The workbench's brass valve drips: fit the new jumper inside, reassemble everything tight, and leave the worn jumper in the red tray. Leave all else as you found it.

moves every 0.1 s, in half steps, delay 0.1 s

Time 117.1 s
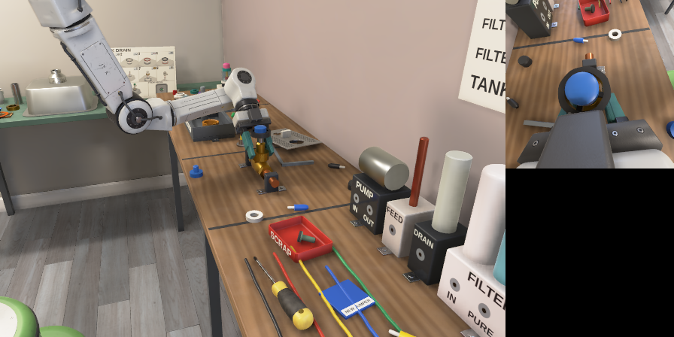C525 R505609502524571434406499465046e419575499

R498500500500520498500
R498500500500516498500
R500500500500500500500
hold
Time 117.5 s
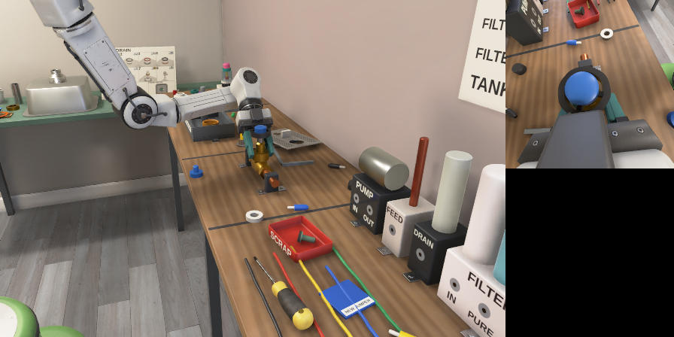C525 R505609502518570431403499474046e422573502

hold
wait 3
R500500500500506500500
R498498500500512500500
R498498500500518500500
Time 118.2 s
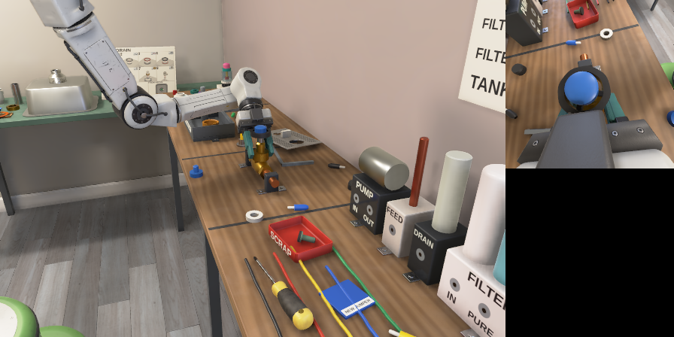C525 R505609502517570431403500475046e422573502

R498498498500526500500
R498498498500526500500
R498498498500524500500
hold
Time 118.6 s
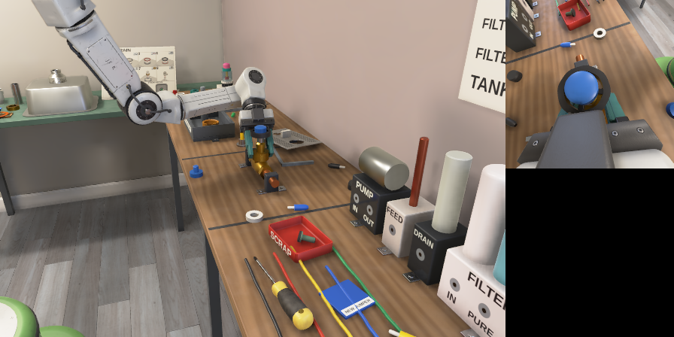C525 R504609502510571430401500486046e425571505

hold
R498498500500506500500
hold
hold
R500498498500506500523
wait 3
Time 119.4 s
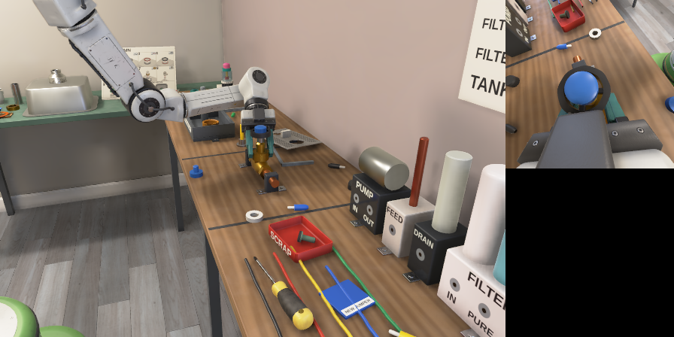C525 R504609502506571429400500491045e426570506

hold
R498500500
hold
hold
